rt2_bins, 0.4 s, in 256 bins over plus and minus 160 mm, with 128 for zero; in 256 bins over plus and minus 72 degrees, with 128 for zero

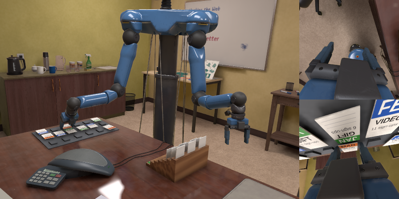R 376 -535 29, -34 -49 -80, 82 -57 0, 61. L 384 490 88, 8 7 -99, 38 -93 -4, 94. Base. Camera 1621 357 598, -93 -26 -25, -28 96 3

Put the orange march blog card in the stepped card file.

0 128 128 126 128 128 128 124 128 128 128 128 128 128 0 128 128 128
